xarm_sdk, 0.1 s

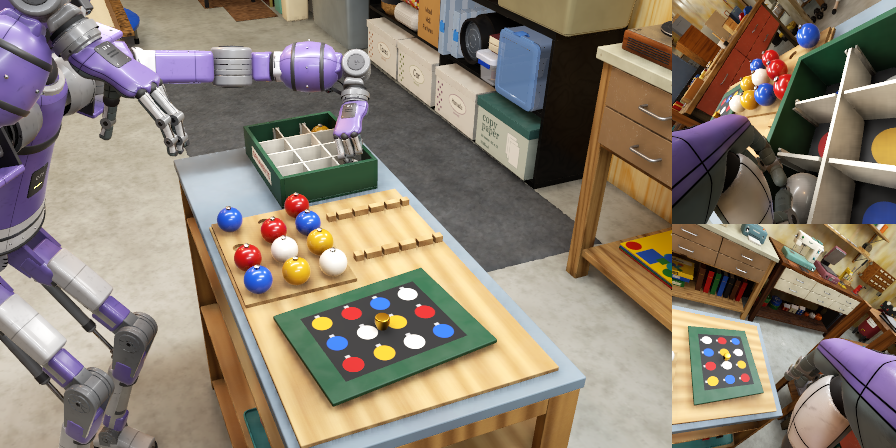R 489 -271 408, 0 0 -100, 100 0 0, 96, tips 15 -12 123, 21 106 124, 4 106 125, -13 107 122. L 608 375 60, 23 -6 -97, 8 100 -4, 1, tips 18 -35 106, 19 -57 108, 7 -45 62, -10 -43 56. Base. Camera 1016 -1058 825, -26 81 -53, 96 29 -2
right.set_servo_cartesian([489.1, -271.4, 407.7, 179.9, -0.1, 90.0])
right.set_gripper_position(850)
right.move_thumb(15.0, -12.0, 123.1)
right.move_index(21.1, 105.6, 124.2)
right.move_middle(4.0, 106.3, 125.3)
right.move_ring(-12.5, 106.7, 121.6)
left.set_servo_cartesian([608.1, 375.5, 60.4, -177.6, 13.4, 176.2])
left.set_gripper_position(5)
left.move_thumb(17.7, -35.4, 105.7)
left.move_index(19.0, -56.6, 107.9)
left.move_middle(6.6, -45.4, 62.3)
left.move_ring(-9.8, -43.3, 55.6)
base.move(0.0, 0.0, 0.0)

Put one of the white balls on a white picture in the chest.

right.set_servo_cartesian([489.4, -271.3, 407.7, 179.9, -0.1, 90.0])
left.set_servo_cartesian([608.0, 375.5, 61.3, -177.9, 13.0, 175.1])
left.set_gripper_position(8)
left.move_thumb(16.7, -34.4, 105.7)
left.move_index(19.0, -57.6, 107.9)
left.move_middle(6.6, -44.3, 63.4)
left.move_ring(-9.8, -42.3, 55.6)
